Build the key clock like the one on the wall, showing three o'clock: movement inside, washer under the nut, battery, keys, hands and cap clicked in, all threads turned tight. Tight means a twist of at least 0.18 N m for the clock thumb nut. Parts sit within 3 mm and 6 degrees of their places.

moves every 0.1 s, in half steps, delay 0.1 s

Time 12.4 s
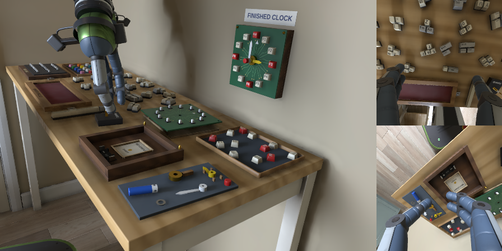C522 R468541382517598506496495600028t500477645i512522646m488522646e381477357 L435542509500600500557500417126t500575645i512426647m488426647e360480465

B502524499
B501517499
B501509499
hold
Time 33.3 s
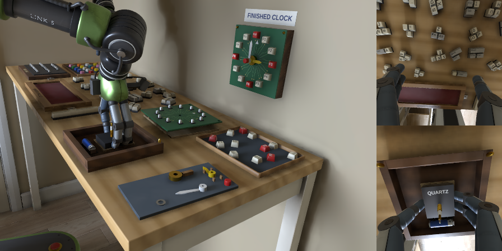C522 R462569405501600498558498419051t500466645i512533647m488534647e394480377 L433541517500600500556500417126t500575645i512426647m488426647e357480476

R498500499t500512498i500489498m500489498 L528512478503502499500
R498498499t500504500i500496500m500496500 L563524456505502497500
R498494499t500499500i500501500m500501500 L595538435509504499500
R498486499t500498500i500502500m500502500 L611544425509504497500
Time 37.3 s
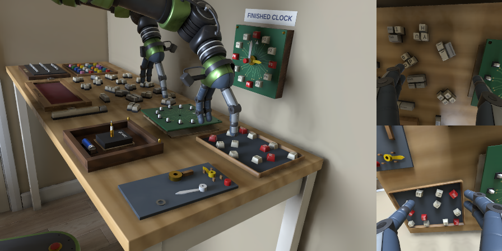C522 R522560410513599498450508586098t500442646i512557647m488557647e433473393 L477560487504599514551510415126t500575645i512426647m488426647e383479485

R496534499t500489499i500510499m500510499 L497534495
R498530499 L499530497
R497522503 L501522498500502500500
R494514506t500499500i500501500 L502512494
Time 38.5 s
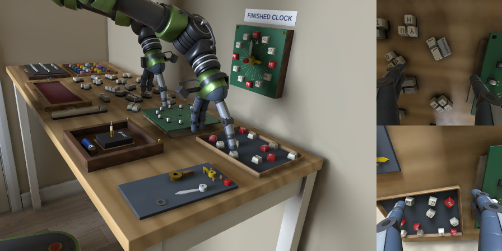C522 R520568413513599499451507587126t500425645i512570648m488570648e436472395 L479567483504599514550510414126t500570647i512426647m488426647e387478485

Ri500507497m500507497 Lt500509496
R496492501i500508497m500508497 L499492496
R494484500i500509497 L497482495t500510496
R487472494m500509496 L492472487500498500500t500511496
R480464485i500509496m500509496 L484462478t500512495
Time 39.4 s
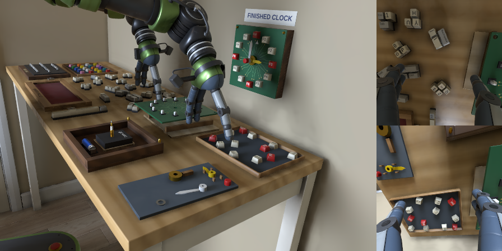C522 R515559408513599499450508586126t500425645i512571648m488572648e427476390 L473559478503599514552510415126t500571647i512426647m488426647e380479483

R447462444500496500500i500512495m500511495 L445458431499496497500t500515493
R444470441500496500500i500512494m500512495 L440466426499496497500t500514493
R439482436502494501500i500513494 L434478419498494499500t500515492
R435490434501494503500i500513494m500512495 L430486414498494499500t500515492
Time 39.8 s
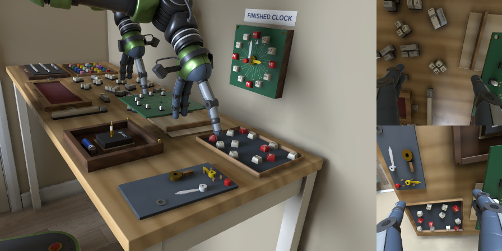C522 R507553398514599499448508585126t500425645i512571647m488572648e414479384 L463553467503599515554511416126t500573647i512426647m488426647e368480482

R432496431501494503500i500513494m500512494 L426492410498494499500
R431498429500494500500i500514494m500513494 L426494410497494497500t500516492
R432502431500494500500 L428496413497494497500t500517491
R433502434500494500500m500513494 L431496416
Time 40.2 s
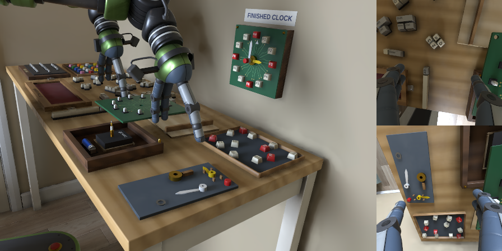C522 R497553385513599499445508583126t500425645i512573647m488573647e400480378 L450553454502599515557511419126t500573646i512426647m488426647e359480484

R439504442i500513493 L441498424496496499500t500517491
R445504448i500513493 L452498434t500517491
R454506460i500514493 L465500446
R463504471 L474498458t500518491
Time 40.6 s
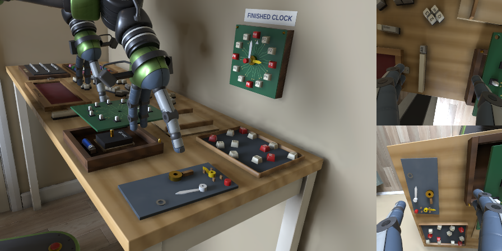C522 R489553376514599499443508582126t500425645i512573647m488573647e388480376 L440553443502599515559511420126t500573646i512426647m488426647e354480488

R476504484 L487496470
R485502495m500513493
Ri500515493 Lt500517490
hold
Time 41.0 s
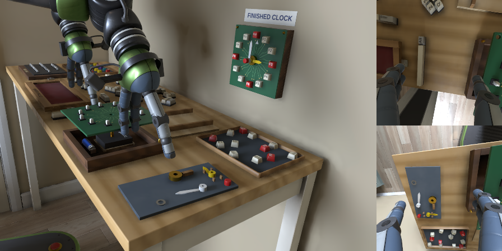C522 R485554371514599499443509582126t500425645i512572647m488573647e384479376 L436554439501599515559512420126t500575646i512426647m488426647e353479490

hold
R489504501501502503500i500515493m500514494 L508494490498502499500
R488506498 L510494489502504501500
R488510498i500515492 L512496489505504504500t500518490
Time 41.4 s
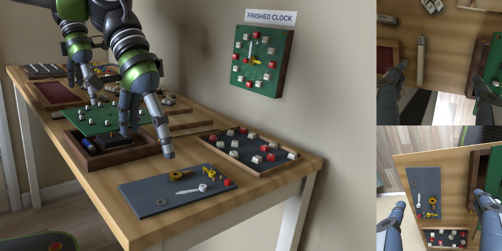C522 R485554371514599499443509582126t500425645i512574647m488574647e384479376 L436554439501599516558512420126t500574646i512426647m488426647e354479490

R491514503500502500500i500515492 L512496489509502505500
R492520506496502499500 L511500487512500508500
R491524508497500497500 L511504487513500511500t500518489
R491526508497500497500 L511510485513500511500
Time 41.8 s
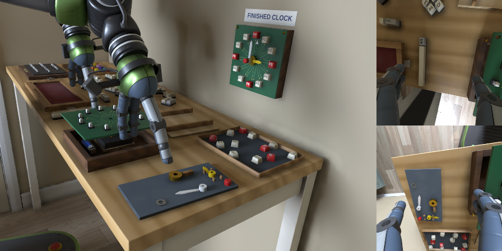C522 R484556370514599498444510582126t500425645i512574647m488574647e384479376 L437554438497598521557519420126t500574646i512426647m488426647e358480487

R492526506497500497500m500513493 L511510487512500508500
R492518506498500499500 L508506488t500519490
hold
hold
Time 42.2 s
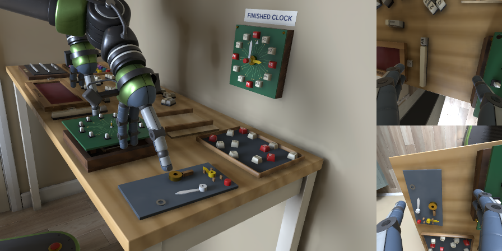C522 R484560370516598494444514582126t500425645i512573647m488573647e385479376 L437557438490595531555531422126t500575645i512426647m488426647e364480483

Ri500516492
Rm500514493
R492502506
R492506506i500517492 L508498488
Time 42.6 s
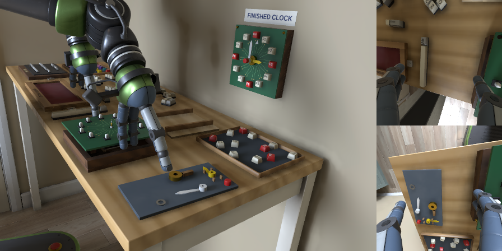C522 R484560371516598494444514582126t500425645i512573647m488573647e385479376 L437557438490595531555531423126t500576645i512426647m488426647e364480483

R494510506 L508502488t500517491
R494514506 L508506488
R494516504 L508506490
R492516504m500514493 L507508492
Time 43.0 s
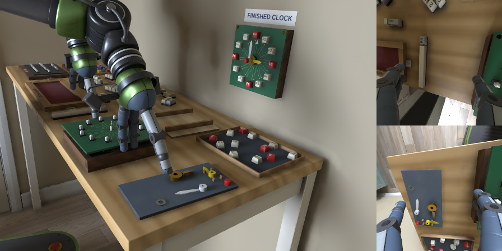C522 R484562371516598494444514582126t500425645i512574647m488574646e385479376 L437559438490595531555531423126t500575645i512426647m488426647e364480483

R493516502 L506508494
R494514504m500514493 L506508494
R494514504 L507508492
hold
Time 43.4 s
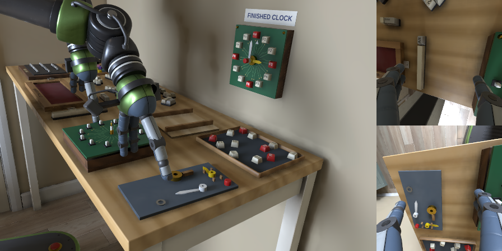C522 R485564370516598494444514582126t500425645i512575647m488575646e386479376 L437561438490595531555531423126t500576645i512426647m488426647e365480483

hold
Ri500516491
R492502506m500513494
Lt500516491
R492502504 L504498493
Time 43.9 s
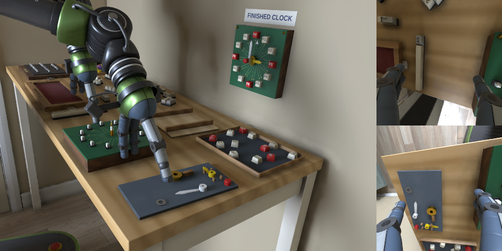C522 R485565370516598494444514582126t500425645i512574647m488574646e387479376 L437562438491595530555530422126t500576645i512426647m488426647e364480483

R496502499 L501496498
R500500494 L496494505
R504494489i500515492 L493490508t500515492
R504484487m500510495 L492480510
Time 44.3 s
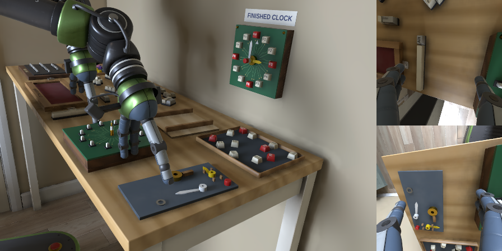C522 R485565369516599495444514582126t500425645i512578645m488578645e387479377 L436562439491595530555530422126t500580643i512426647m488426647e364480483

R504464489i500510495m500507497 L492462510t500509495
R503444492i500506497m500503499 L494442506t500505497
R501432496i500502499m500499501 L497430503t500501499
R499432497i500497501m500492503 L497430501t500496502
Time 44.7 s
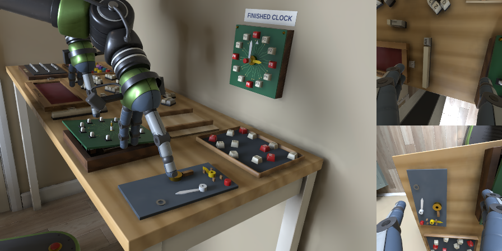C522 R486559367516599495444513582126t500425645i512587641m488585642e386479377 L435555440491595529555529422126t500588639i512426647m488426647e361480485

R498452499i500490505m500490504 L497452503t500489505
R498474499i500489505m500492503 Lt500489505
Rm500496502 L497492501t500492504
Ri500495502
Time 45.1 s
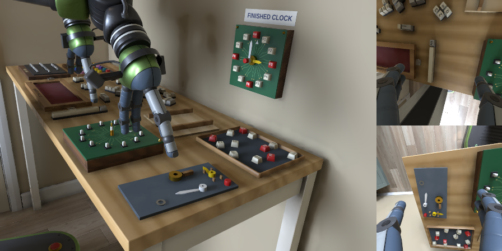C522 R486552367516599495444513582126t500425645i512577645m488576646e384479377 L435548441491595529555529422126t500578644i512426647m488426647e359480486

hold
Ri500499501m500499500
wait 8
R503504492501498503500t500505500i500495500m500495500 L498490520498500499500t500496500i500504500m500504500
R508510482503496505500t500512500i500488500m500487500 L496482543496500499500t500488500i500512500m500512500
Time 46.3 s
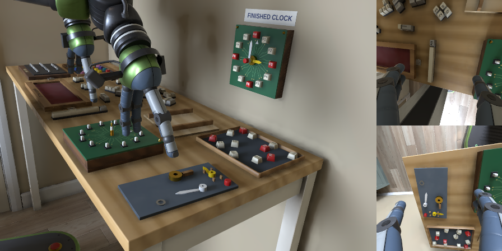C522 R486552367516599495444513582126t500425645i512574647m488574646e384479377 L435548441491595529555529422126t500575646i512426647m488426647e359480486

R515516473501492509500t500512500i500489500m500488500 L494478582492500497500i500512500m500512500
R516518470503492509500t500511500i500489500m500489500 L490482613489500496500t500489500i500511500m500511500
R517520468503490511500t500511500i500489500m500489500 L490486638485500495500t500489500i500511500m500511500
R517520468503492509500t500511500i500489500m500488500 L488488650483500494500t500489500i500511500m500511500
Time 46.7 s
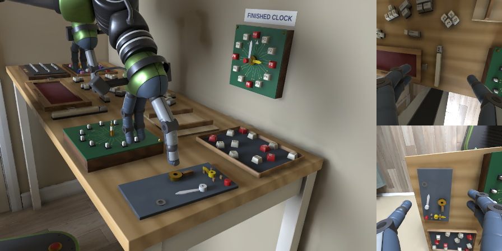C522 R489554363512599497441509580106t500438646i512561647m488560647e388480378 L435545452492597525556525421107t500563646i512439647m488439647e352479489

R517520468501490511500t500511500i500489500m500489500 L487490654483500494500t500490500i500511500m500511500
R518520466501492509500t500511499i500489499m500488497 L489490654485500495500t500490500i500511500m500511500
R518522466501490511500t500511494i500489495m500488492 L490490652485502495500t500489500i500510500m500510500
R516522470501492509500t500512490i500489490m500487487 L492490653485502495500t500496500i500503500m500503500
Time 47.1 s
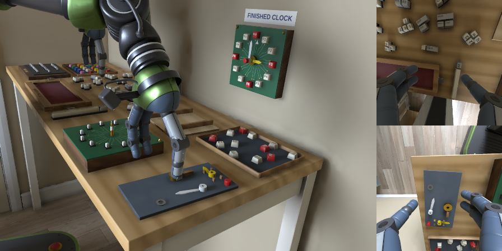C522 R491557359506600499437505577083t500449646i512550647m488549647e394480379 L434543474495599515556516419084t500552646i512450647m488450647e340477482

R512522477502494507500t500513485i500487485m500488487 L492490651485502495500t500483498i500513499m500513499
R508522484501496504500t500512489i500489488m500489491 L492492647487500496500t500499500i500501500m500501500
R503520492t500511493i500490493m500490496 L491494630489500496500t500485498i500512499m500512499
R501520498t500510498i500490498m500490499 L491494604491500497500t500505500i500497500m500497500
